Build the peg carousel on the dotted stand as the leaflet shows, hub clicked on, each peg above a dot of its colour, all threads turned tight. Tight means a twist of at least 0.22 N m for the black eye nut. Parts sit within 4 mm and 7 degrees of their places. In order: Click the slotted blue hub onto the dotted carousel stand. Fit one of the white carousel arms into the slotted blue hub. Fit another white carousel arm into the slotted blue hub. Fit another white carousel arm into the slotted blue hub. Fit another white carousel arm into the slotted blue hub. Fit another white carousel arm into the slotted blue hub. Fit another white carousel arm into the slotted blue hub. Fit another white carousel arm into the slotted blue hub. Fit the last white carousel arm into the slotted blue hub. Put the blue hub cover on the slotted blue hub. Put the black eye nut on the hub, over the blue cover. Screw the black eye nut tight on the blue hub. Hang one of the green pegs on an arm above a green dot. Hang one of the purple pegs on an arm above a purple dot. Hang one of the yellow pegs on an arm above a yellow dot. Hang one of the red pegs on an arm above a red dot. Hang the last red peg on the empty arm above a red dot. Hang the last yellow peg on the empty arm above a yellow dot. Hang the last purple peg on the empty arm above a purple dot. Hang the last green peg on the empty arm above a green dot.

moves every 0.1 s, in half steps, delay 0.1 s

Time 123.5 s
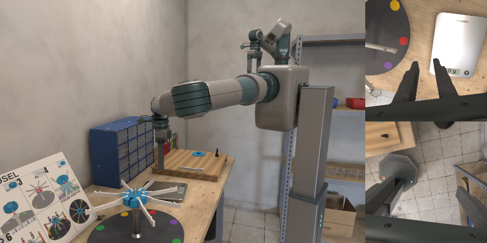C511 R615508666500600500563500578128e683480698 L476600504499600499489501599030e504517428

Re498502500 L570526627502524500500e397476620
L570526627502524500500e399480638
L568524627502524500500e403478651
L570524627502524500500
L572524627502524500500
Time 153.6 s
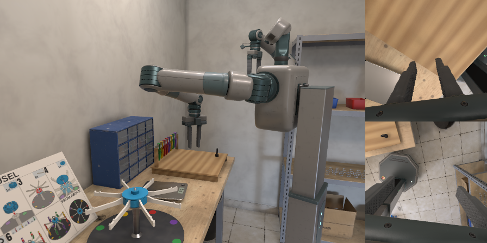C511 R615508666500600500563500578128e683480698 L514600580499600499591501542040e468505515

L589514611502546500500e533512657
L589514609502546500500e541516649
L587514611502546500500e551516645
L587514609502546500500e557514638
L587512609502546500500
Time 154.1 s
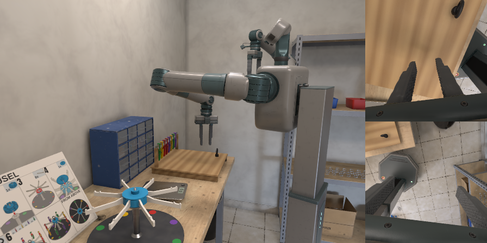C511 R616508666500600500563500578128e683480698 L534603606500600499600500507040e475507548

L586514608502544500500
L579518601502542500500
L570522586502536500500
L551530561502526500500
L532534539502516500500
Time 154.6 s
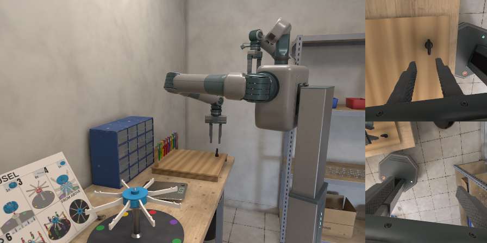C511 R616508667500600500563500578128e683480698 L549607626500600499598500479040e489511574

L516526517502508500500
L505514505502504500500
hold
hold
hold
